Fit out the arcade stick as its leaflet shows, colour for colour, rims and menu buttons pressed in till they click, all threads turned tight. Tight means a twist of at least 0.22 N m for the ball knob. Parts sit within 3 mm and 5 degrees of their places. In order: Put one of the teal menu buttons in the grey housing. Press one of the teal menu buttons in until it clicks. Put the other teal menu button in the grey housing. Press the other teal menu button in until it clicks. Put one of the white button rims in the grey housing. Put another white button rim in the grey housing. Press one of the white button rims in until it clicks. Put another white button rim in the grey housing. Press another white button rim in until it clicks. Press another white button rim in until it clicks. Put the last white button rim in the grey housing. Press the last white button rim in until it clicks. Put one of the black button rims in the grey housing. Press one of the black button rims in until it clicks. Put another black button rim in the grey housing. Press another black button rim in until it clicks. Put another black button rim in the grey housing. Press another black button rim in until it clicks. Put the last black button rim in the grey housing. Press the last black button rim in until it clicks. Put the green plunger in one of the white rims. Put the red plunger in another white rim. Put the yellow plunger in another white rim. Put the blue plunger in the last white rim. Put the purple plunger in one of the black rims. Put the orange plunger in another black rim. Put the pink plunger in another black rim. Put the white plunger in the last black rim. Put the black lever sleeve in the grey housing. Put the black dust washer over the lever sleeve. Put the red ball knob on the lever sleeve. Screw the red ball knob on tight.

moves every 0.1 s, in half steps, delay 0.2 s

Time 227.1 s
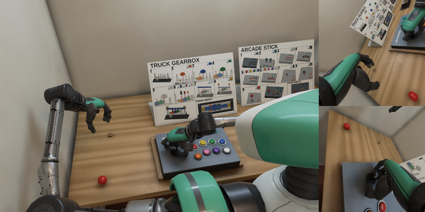C539 R514687404500600500413500550020t517523607i517570608m507545562r490543556l478541551e620639396 L444648408500600500450500414053t515487624i524420625m507419626r490459566l479461559e440630312

Rt499506498
Rt499505498i501494498
Le503516508
L502498500e506530515
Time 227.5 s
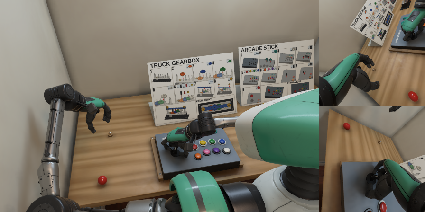C539 R514687404500600500413500550020t516523607i517569608m507545562r490543556l478541551e620639396 L444648408500600500450500414053t515487624i524420625m507419626r490459566l479461559e440630312

Le509540521
Rt500503498i501495498m500500501r500500501 Le513546528
Rt500504498m500500502l500500501 Le516548530
Ri501494498 Le520548535
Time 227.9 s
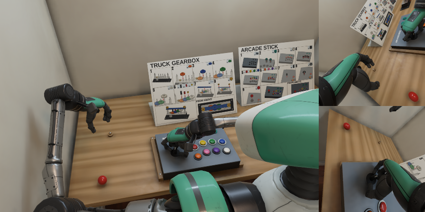C539 R514687404500600500413500550020t516523607i517570608m507545562r490543556l478541551e620639396 L444647408500600500450500414053t515487624i524420625m507419626r490459566l479461559e442638316

Rt500505498m500500501 Le520542535
Rm500500499r499500499l500500499
Ri501493497
hold
